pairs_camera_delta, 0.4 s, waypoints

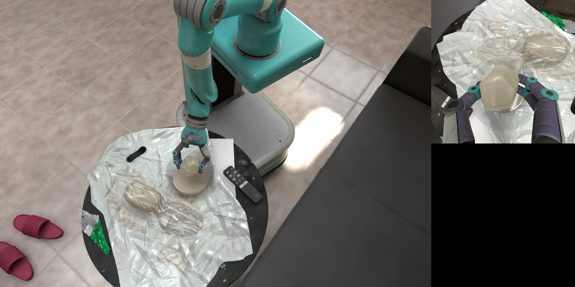R -77 66 948, -18 91 37, -96 -24 12, 45, tips 0 -35 122, 10 27 123, -10 23 123. Camera 966, 1 -51 -86

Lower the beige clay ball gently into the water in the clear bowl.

position x=-2 y=+25 z=+38 rotation rx=+7.0 ry=+1.6 rz=-0.8 grip=-14 thumb thumb_x=+0 thumb_y=+5 thumb_z=+0 index index_x=+0 index_y=-4 index_z=-1 middle middle_x=+0 middle_y=-4 middle_z=-1
